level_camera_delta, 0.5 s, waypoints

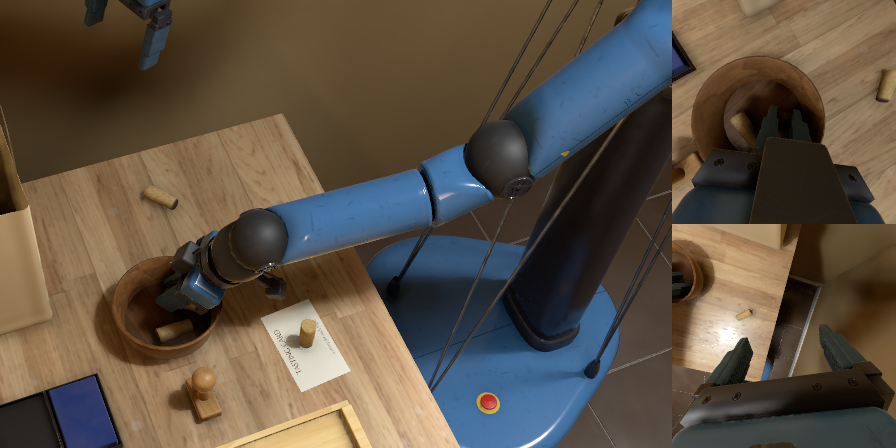R -183 1125 1096, -21 97 -12, -77 -8 64, 94. L -95 1330 816, -51 85 15, 28 0 96, 20. Camera 1359, 8 81 58, 100 -10 0

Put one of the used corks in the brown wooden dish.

R500500500500500500500 L500500500500501500515
